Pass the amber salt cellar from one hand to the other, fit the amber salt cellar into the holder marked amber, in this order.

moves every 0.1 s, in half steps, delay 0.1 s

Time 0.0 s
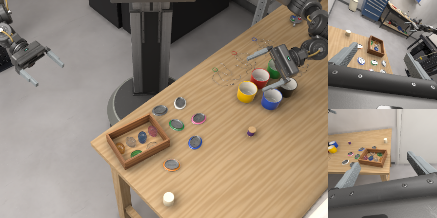C553 R411742470576529442441493419110e340697568 L587729463408524468462467586110e646719550

hold
R500504500 L500504500
R500514500e500514500 L500514500e500514500
R500526500e500528500 L500528500e500528500
R500540500e500540500 L500540500e500540500
R500550500e500546500 L500550500e500544500
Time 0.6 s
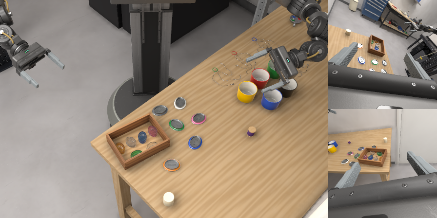C553 R411746470576529442441493419110e340702568 L587733463408524468462467586110e646724550

R500552500e501548498 L500552500e499546502
R500546500e500544500 L500546500e500544500
R500542500e500542500 L500542500e500542500
R500540500e500540500 L502540501e500542500
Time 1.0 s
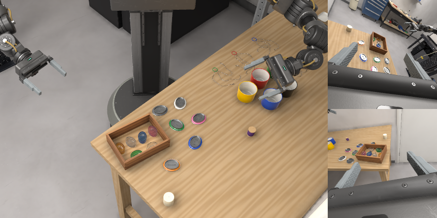C553 R411756470576529442441493419110e340712568 L587743463408524468462467586110e646733550

R500540500e500540500 L500540500e500540500
R500542500e500542500 L500542500e500542500
R500544500e500544500 L500542500e500542500
R500542500e500542500 L500542500e500542500
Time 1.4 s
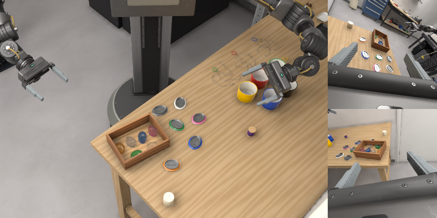C553 R411763470576529442441493419110e340718568 L587750463408524468462467586110e646740550

R502540501e500542500 L500542500e500542500
R502540501e499540502 L500540500e500542500
R500540500e500542500 L500540500e500542500
R500540500e500542500 L500542500e500542500
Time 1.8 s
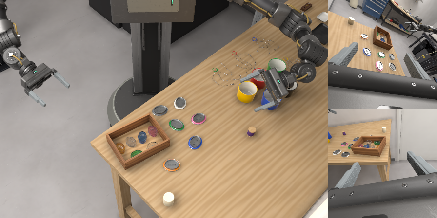C553 R411772470576529442441493419110e340727568 L587759463408524468462467586110e646748550

R499538502e499540502 L500538500e500540500
R500526500e499532502 L502526501e501536498
R500512500
hold
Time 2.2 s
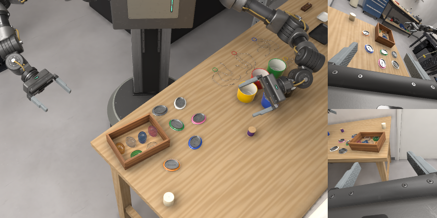C553 R411779470576529442441493419110e340735568 L587766463408524468462467586110e646756550

hold
hold
L498502499
hold
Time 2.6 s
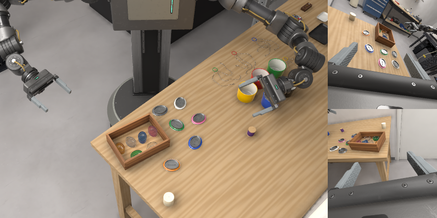C553 R411779470576529442441493419110e340735568 L587766463408524468462467586110e646757550

R510500497503502502480
R526500493508502506500
R549498483513504513460
R574498474519508518500
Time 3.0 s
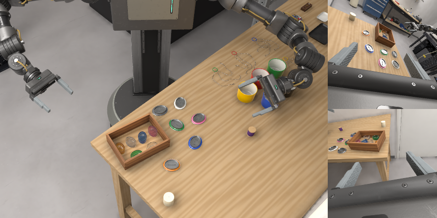C553 R414779469575533442440494420099e340736568 L587766463408524468462467586110e646757550

R587496470524510521460
R593498469526510523472
R592500468526510525467
R594504467526510525500
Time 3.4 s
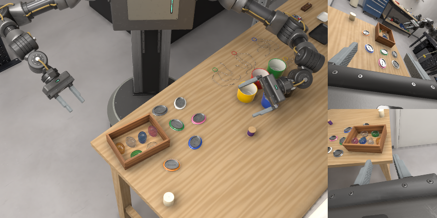C553 R434779462563554445435499424035e350755545 L587766463408524468462467586110e646757550

R593508466526510525474
R592514468527510527500e600464347
R589522468527510527500e600432363
R580534469526512525500e597422386
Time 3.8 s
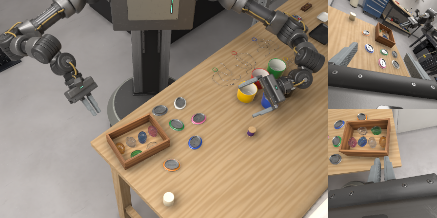C553 R453782455549574453430501428009e369750515 L587767463408524468462467586110e646757550

R561542474520510520500e580444421
R538540481e552466457
R517530491503502505500e518484484
hold
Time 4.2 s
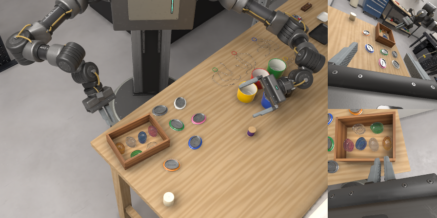C553 R463789451539582458427500432009e380743504 L587767463408524468462467586110e646757550

R500502500 L499498502
hold
hold
R510510487
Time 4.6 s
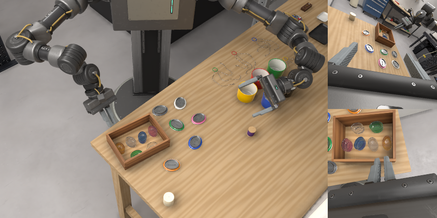C553 R463790451539582458427500432009e381742503 L587767463408524468462467586110e646757550

R518518474
R527530463500502500500
R531534458500504500500
R530542462
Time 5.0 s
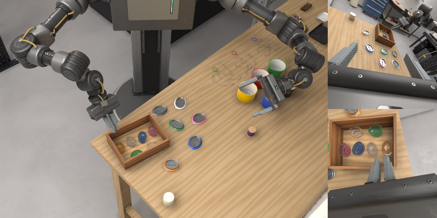C553 R468795444538582458426500432009e387745500 L587767463408524468462467586110e646757550

R523544470
R517544478
R514536483
R509530489
